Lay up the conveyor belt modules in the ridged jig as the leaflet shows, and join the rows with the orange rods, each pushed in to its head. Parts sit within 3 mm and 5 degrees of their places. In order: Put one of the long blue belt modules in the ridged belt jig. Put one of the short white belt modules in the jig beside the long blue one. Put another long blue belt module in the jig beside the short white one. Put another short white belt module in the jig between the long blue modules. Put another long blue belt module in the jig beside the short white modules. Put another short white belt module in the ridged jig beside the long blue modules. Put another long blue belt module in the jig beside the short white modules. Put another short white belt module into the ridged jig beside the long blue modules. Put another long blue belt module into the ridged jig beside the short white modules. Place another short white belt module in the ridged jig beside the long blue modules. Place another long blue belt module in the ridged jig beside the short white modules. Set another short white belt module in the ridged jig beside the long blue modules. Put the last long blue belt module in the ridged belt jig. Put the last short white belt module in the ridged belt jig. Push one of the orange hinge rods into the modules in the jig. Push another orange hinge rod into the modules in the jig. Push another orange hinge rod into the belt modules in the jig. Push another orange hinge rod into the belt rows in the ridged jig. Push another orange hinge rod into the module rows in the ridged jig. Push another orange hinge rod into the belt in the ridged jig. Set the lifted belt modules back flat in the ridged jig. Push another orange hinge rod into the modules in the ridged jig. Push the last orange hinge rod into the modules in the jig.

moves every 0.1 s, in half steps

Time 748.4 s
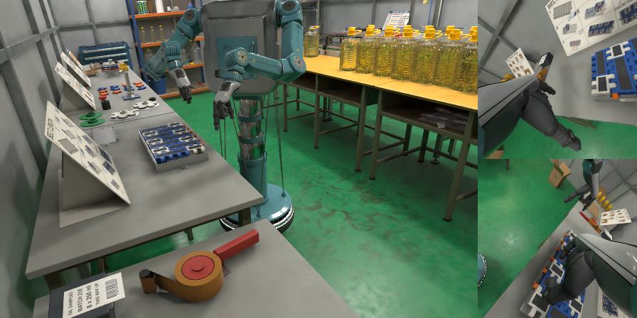C526 R435590587493599516540517410030t516516607i516578608m506543574e392564657 L479592520500600500543500590072t516512623i515395624m507457574e547563582

hold
hold
hold
hold
hold
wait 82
done
